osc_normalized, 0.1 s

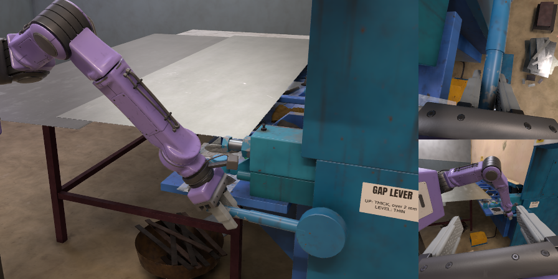R 464 -46 1159, -37 93 -7, 89 38 26, 94. L 456 609 781, 20 53 -83, 62 -72 -31, 27. Camera 1296 137 1325, -84 41 -34, 44 90 0

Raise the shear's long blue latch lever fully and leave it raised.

[0.000, 0.000, 0.000, 0.000, 0.000, 0.000, -1.00, -0.005, 0.003, 0.032, -0.013, 0.009, -0.013, 1.00]
